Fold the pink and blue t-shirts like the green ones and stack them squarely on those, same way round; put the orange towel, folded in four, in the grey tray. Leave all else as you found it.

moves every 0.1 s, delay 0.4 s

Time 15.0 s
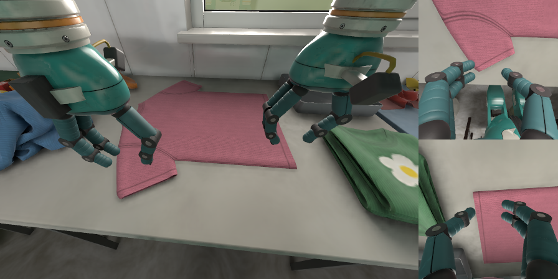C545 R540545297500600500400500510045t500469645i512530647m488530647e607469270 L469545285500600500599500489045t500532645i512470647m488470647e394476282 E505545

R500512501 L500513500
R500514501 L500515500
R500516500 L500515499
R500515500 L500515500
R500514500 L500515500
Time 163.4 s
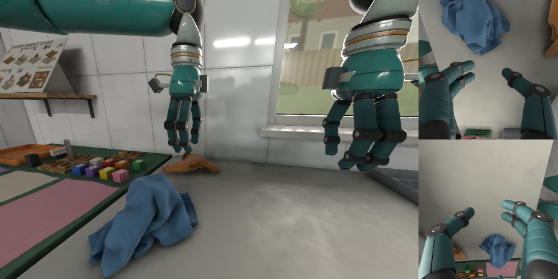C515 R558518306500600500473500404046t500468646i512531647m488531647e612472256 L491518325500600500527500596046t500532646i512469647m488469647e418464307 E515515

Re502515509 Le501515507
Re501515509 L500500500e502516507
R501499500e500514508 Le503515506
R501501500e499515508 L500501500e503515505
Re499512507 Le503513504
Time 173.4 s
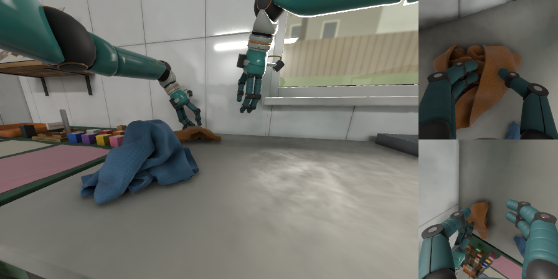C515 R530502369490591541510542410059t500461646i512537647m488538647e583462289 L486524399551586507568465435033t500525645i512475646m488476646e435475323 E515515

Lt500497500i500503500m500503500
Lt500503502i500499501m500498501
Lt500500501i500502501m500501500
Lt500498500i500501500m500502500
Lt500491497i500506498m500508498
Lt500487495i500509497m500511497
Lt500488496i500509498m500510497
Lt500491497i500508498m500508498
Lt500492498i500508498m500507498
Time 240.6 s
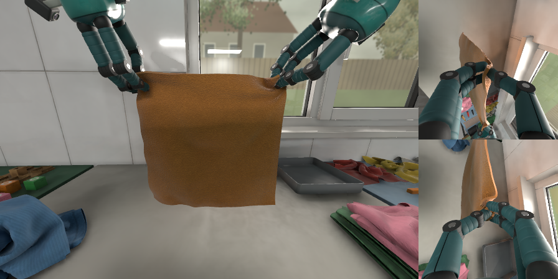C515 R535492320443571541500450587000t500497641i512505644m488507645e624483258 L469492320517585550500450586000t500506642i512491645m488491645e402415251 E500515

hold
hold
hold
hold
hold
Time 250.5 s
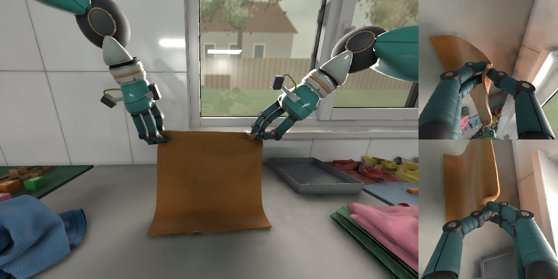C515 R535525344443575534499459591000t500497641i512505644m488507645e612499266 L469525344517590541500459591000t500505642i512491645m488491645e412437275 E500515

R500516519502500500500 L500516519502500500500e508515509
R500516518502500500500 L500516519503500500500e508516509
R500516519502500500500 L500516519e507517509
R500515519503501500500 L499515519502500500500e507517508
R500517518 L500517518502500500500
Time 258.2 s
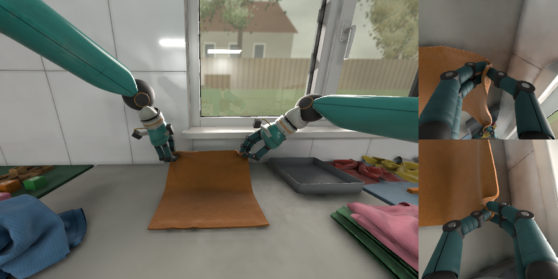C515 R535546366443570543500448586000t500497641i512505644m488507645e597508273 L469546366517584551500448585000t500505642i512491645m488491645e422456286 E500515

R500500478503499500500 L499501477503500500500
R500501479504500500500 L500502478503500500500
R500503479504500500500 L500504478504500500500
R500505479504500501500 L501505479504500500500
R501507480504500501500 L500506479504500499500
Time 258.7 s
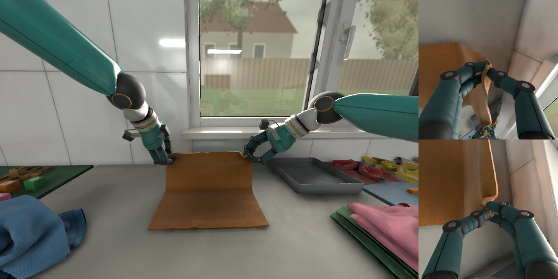C515 R535545355443568546500443582000t500497641i512505644m488507645e607510264 L469545355517581556500443582000t500505642i512491645m488491645e416451282 E500515

R501508480504500500500 L500508479504500500500
R500509481504500500500 L500510480504500500500
R500511482503500500500 L501510481504500500500
R500513483503500500500 L500512482504500500500
R500514484504500500500 L500514483504500500500
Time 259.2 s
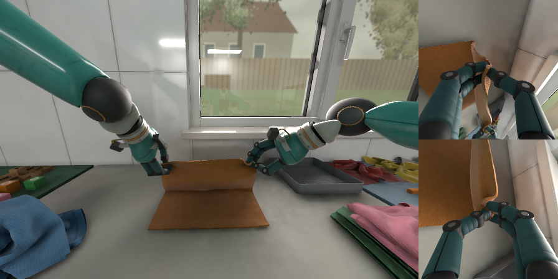C515 R536548344443564552500437578000t500497641i512505644m488507645e615514255 L469548343517577562500437578000t500506642i512491645m488491645e407456280 E500515

R500515485504500500500 L500516483503500500500
R500515485504500500500 L500516484503501500500
R500516486503500500500 L501517485504501500500
R501517488503500500500 L500517486504500500500
R500518489503500500500 L500518487503500500500
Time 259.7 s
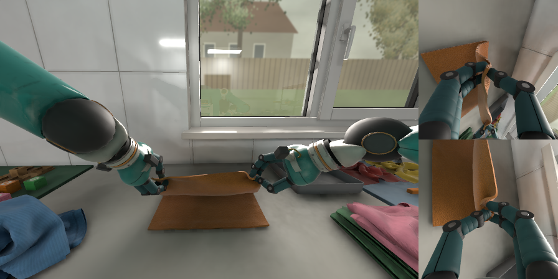C515 R535554336443560556500432574000t500497641i512505644m488507645e618520246 L469554334517573567500432574000t500506642i512492645m488491645e403465279 E500515

R500519489503500500500 L500519489503500500500i500516493
R500517491503500500500 L500517491503500500500
R500515492503500500500 L500515492
R500510495 L500510494501500500500t500481489
R500507497501500500500 L500507497501500500500
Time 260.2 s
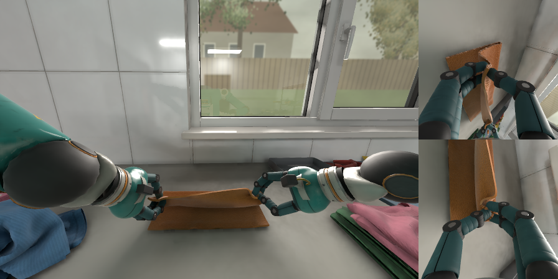C515 R535563329443557559500428570000t500497641i512505644m488507645e618526238 L469563327517568571500428569000t500506642i512492645m488491645e402476279 E500515

L500503499
hold
hold
hold
hold
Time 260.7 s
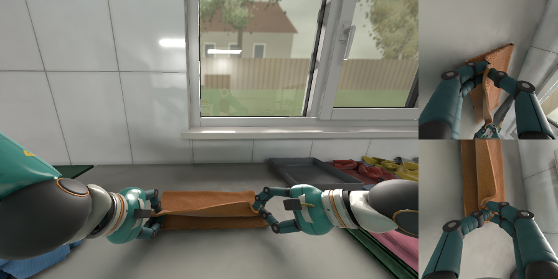C515 R535569326443555561500426567000t500497641i512505644m488507645e617529234 L469569324517566573500426567000t500506643i512492645m488492645e402482279 E500515

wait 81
R501501498 L500501498501500500500
R501501497501500500500 L500501497
R501501495503500500500 L499501495502500500500
R500500493503500500500 L499501493503500500500e500504500
R501501491503500500500 L499501492504500500500
R501501492503500500500 L500501492504500500500
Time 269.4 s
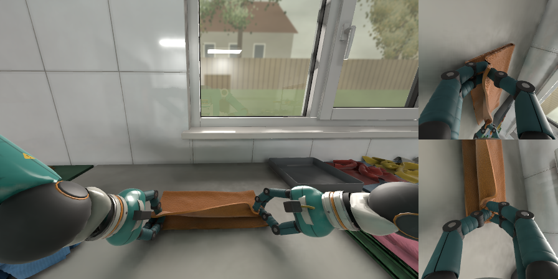C515 R536569325443555561500426567000t500497641i512505644m488507645e618529233 L469569323517566573500425567000t500506643i512492645m488491645e402482279 E500515

R501501494503500500500 L500502493
R500501497t500516491 L499501496501500500500
R500500499t500510494i500492496m500490495 L500499500t500487493i500510495m500512495
R500498501t500497501i500502501m500500499 L500498502t500500499i500500499m500501499
R501497502t500486504i500511503m500509502 L500497502t500511502i500492501m500493501
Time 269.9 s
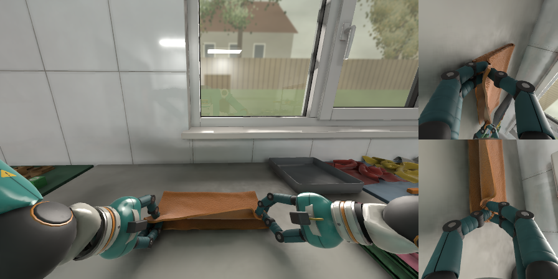C515 R536569321443551564500422563000t500497641i512505644m488506645e618531228 L469570320517561577500422562000t500506643i512492645m488492645e402485279 E500515

R501497502t500487504i500510503m500508502 L499497502t500511503i500492502m500493502
R501497501t500482503i500514501m500513501 L500497501t500515503i500487502m500488502
R501497499t500494501i500506501m500505501 L500497499t500507501i500494501m500494501
R502497496t500493500i500508500m500508500 L499497495t500507500i500493500m500493500
R504498492t500497500i500504500m500504500 L498498492t500503500i500497500m500497500
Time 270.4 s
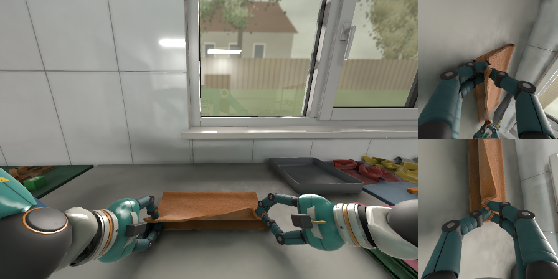C515 R536569322443551564500422562005t500489644i512511646m488511646e618531228 L468569320517561577500421562006t500511644i512488645m488488645e401484278 E500515

R506498489t500495500i500505500m500506500 L497498489t500505500i500495500m500495500
R508498487 L496498487i500496500m500496500
R510497485t500497500i500503500m500504500 L495497486t500503500m500496500
R511496486t500498500i500503500 L495496486i500498500
R507494491500500499500 L496495491
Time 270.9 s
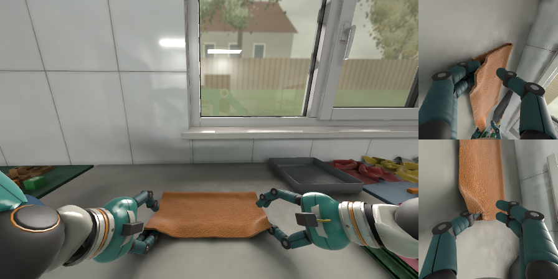C515 R538567319443551564500422562030t500476646i512523647m488523647e620530225 L468567317517561577500421562029t500524645i512478647m488478647e400484278 E500515

R502491496499499497500t500497500i500503500m500502500 L496493496498500501500t500501500i500499500
R500484499498498493500m500502500 L495487499495500502500
R499477499497497489500t500497500i500503500m500503500 L493481500493500502500t500501500i500499500m500499500
R497474499496496487500t500497500i500503500m500503500 L491476499491500502500e493461495
R495473500496495485500i500503500m500503500 L489474500490500503500e494457493
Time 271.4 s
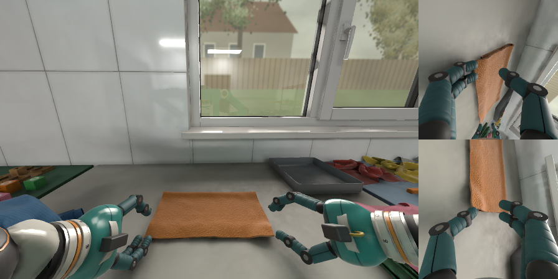C515 R542565313443552564499422562037t500473646i512526647m488526647e624526221 L465565311517561577500422562035t500527645i512474647m488474647e397483276 E500515

R492479502497492486500 L490477501491501504500
R489488504497489488500t500498500i500502500m500502500 L492484502492502504500
R486493507497488488500 L493486504494503504500
R484495509498488488500t500498500i500502500m500502500 L493486506495504504500
R483497509498488489500 L492487506495504504500
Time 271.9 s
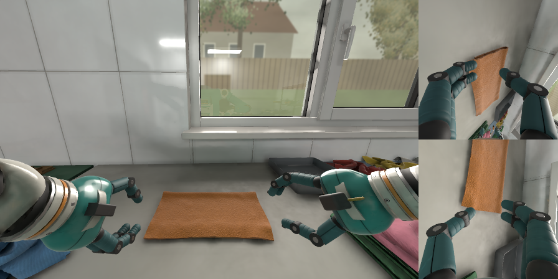C515 R540552313453568556474429565045t500468646i512531647m488530647e626517235 L460553311514574566505433574037t500528646i512473647m488473647e393464273 E500515

R483497509498487489500t500498500m500502500 L492487505495504505500
R483497509498487489500t500499500i500501500 L492488505494504505500
R483497509498488489500t500498500i500502500m500502500 L493488505494503505500
R483498509498488488500t500499500 L493487505495503504500
R483497509498488488500t500498500i500502500 L493487505495504504500t500501500i500499500e500484493
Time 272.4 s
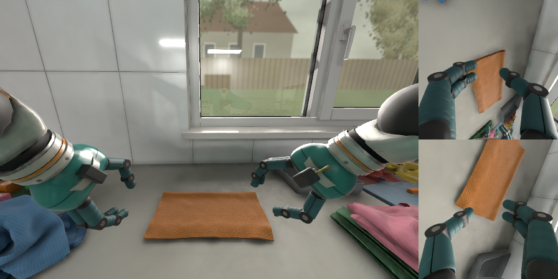C515 R532550317458580542446440559049t500466646i512533647m488533647e619510252 L456546313512581557515441580037t500528646i512473647m488473647e392451269 E500515

R482497509497488489500t500499500m500501500 L492487506495504504500e500486493
R482498509497488489500t500498500m500502500 L492487505495504505500e499489493
R483496510498488489500t500499500i500501500 L492486506495503505500e497493493
R483498509498488489500t500498500i500502500m500502500 L493488505494503504500e495497494
R482499508498487488500t500499500 L492488505494504504500
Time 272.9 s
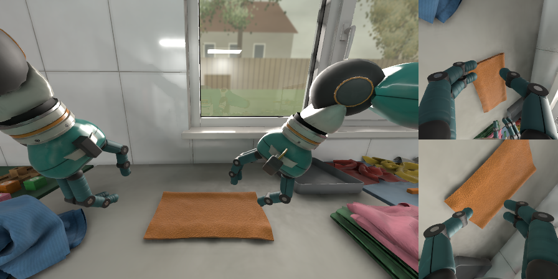C515 R524548321467589531424455548053t500464646i512534647m488534647e606505269 L453540315509587549524450583038t500528646i512473647m488473647e393441265 E500515

R482497508498488488500t500498500i500502500m500502500 L493487506495504504500m500499500
R483497509498488489500t500499500 L493487505495504505500
R483498509498488490500t500499500 L493488505495504505500
R484498507499489490500t500499500i500501500 L493488505496503504500
R486498506499491491500 L494490504496503503500
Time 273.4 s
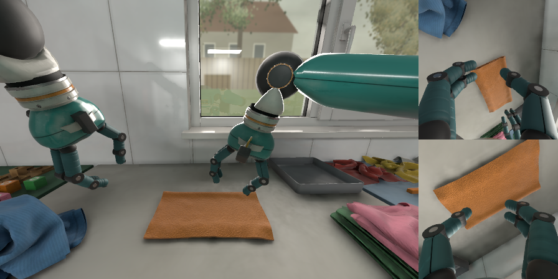C515 R514547326482597519407477528057t500463646i512536647m488536647e589498280 L448532318505592539534462586039t500529646i512472647m488473647e392437262 E500515

R491499505499493494500 L496493503497502502500
R495500503500496496500 L498496502
R498500501 L500498500499500501500
hold
hold
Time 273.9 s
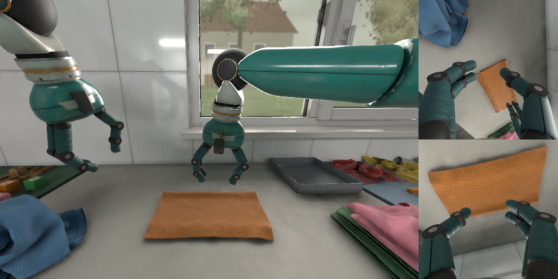C515 R507546330495599514401493511059t500461646i512537647m488537647e574493286 L445527320501595532542471586039t500529646i512472647m488472647e393435261 E500515

hold
R499502501499499500500
R499505501
R499510502498499500500
R499514503497498499500
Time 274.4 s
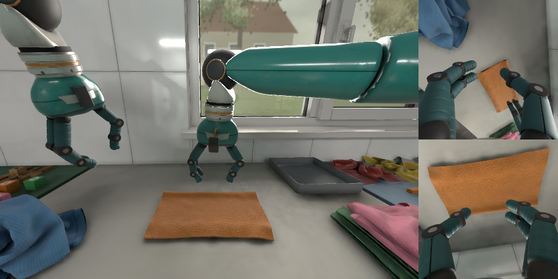C515 R506546330497599514400496509059t500461646i512537647m488537647e573492287 L444526320500595531542472586039t500529646i512472647m488472647e393434261 E500515

R498517503496498499500
R498519504496498499500
R497520504496497499500
R498520504496497499500
R498520504496498499500
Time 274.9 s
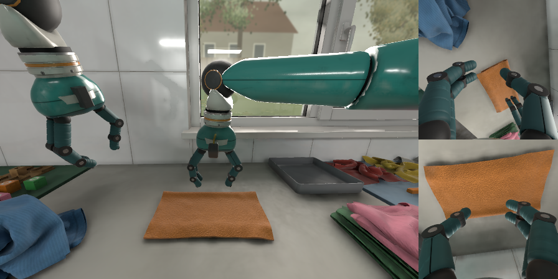C515 R505552332498600509400497506059t500461646i512537647m488537647e570494287 L444526320500595531542472586039t500529646i512472647m488472647e393434261 E500515

R498520504497498499500
R498520503498498499500
R498520502
R499519501499499499500
R500516500
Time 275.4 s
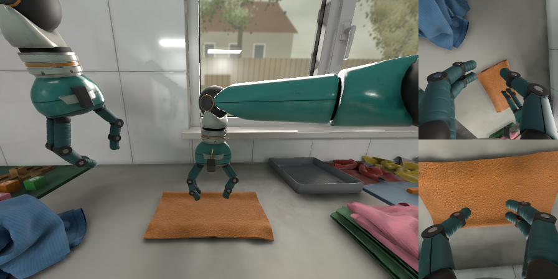C515 R504563334499600501400499502059t500461646i512537647m488537647e562498286 L444526320500595531542472586039t500529646i512472647m488472647e393434261 E500515

R500511500500500500500
R500506500
Rm500501500
R501504500i500501500
Ri500499500m500500501
